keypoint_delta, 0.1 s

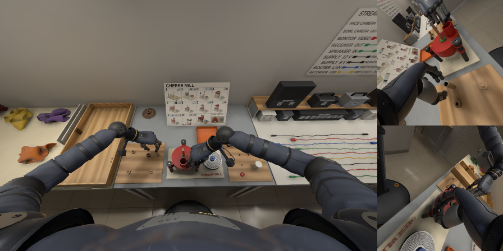R 48 637 228, 0 100 0, -97 0 -26, 21, tips 15 30 124, 24 66 125, 6 68 125, -10 40 59, -21 40 53. L -201 663 319, 0 100 0, -98 0 -18, 29, tips 15 -24 124, 24 -69 125, 7 -69 125, -10 -40 66, -21 -39 60. Base. Head 0 54. Camera 1626, 0 81 58, 100 0 0

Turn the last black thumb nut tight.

R500500500485500485513500517t502514496i499492498m499490497r500501499l500500499 L500500500496500500505500502t500500500i500500500m500500500r500500501l501500500 B500500500
